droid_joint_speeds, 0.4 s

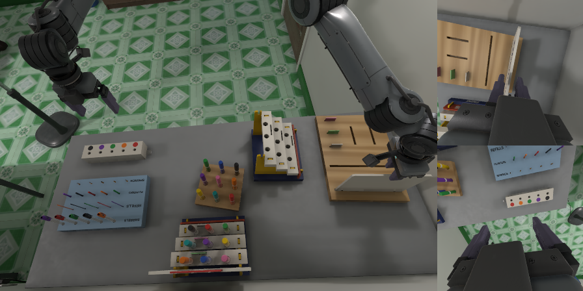R joints -30 -5 6 126 -15 -96 7, 260 -251 328, 0 0 -100, 0 -100 0, 94. L joints 23 14 26 45 23 -62 36, 466 577 205, 2 24 -97, 100 -7 0, 26. Torso joints 755. Base. Camera 684 143 838, -47 -7 -88, 3 99 -10

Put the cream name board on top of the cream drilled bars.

[0.00, 0.00, 0.00, 0.00, 0.00, 0.00, 0.00, 0.00, 0.13, 0.06, 0.03, -0.36, -0.10, 0.22, 0.07, 0.73, 0.000, 0.000, 0.000, 0.000]
